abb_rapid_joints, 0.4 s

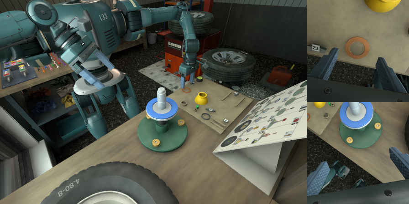R joints 101 45 -76 140 -92 74 -132, 328 -50 291, 33 43 -84, 78 -63 -1, 110. L joints 96 88 -117 124 -102 73 -137, 315 379 63, 0 0 -100, 10 -100 0, 70. Torso joints 435. Base. Camera 767 -158 526, -63 41 -66, 59 80 -6
T_ROB_R: MoveAbsJ [101.2,45.2,-76.5,140.0,-91.7,74.4,-131.8], vmax, fine, tool0;
T_ROB_R: g_MoveTo 110.0;
T_ROB_L: MoveAbsJ [96.2,88.1,-117.2,124.1,-101.7,72.7,-136.7], vmax, fine, tool0;
T_ROB_L: g_MoveTo 69.6;
Set_torso [435.4];
Set_base [0.0,0.0,0.0];

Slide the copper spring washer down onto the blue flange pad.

T_ROB_L: MoveAbsJ [92.9,86.5,-118.9,122.2,-104.2,68.3,-136.0], vmax, fine, tool0;
Set_base [-0.2,0.1,0.0];
